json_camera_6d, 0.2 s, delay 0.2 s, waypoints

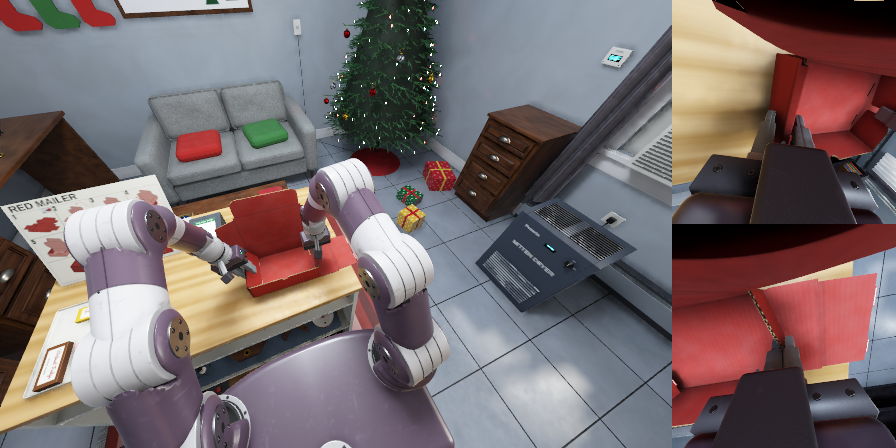R -72 104 838, -2 60 80, 93 -27 23, 6. L -299 163 767, 30 53 79, 89 -46 -3, 26. Base. Head -21 49. Camera 1546, 0 -65 -76
{"right": {"position": [-0.072, 0.104, 0.838], "rotation": [-0.358, -0.750, 0.556, 0.933, -0.274, 0.232], "gripper": 0.006}, "left": {"position": [-0.299, 0.163, 0.767], "rotation": [-0.346, -0.715, 0.607, 0.888, -0.459, -0.035], "gripper": 0.026}, "base": [0.000, 0.000, 0.000], "head": [-0.364, 0.862]}

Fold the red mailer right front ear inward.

{"right": {"position": [-0.074, 0.112, 0.844], "rotation": [-0.358, -0.745, 0.563, 0.934, -0.273, 0.232], "gripper": 0.007}, "left": {"position": [-0.297, 0.170, 0.777], "rotation": [-0.347, -0.715, 0.607, 0.858, -0.503, -0.103], "gripper": 0.019}, "base": [0.000, 0.000, 0.000], "head": [-0.364, 0.862]}
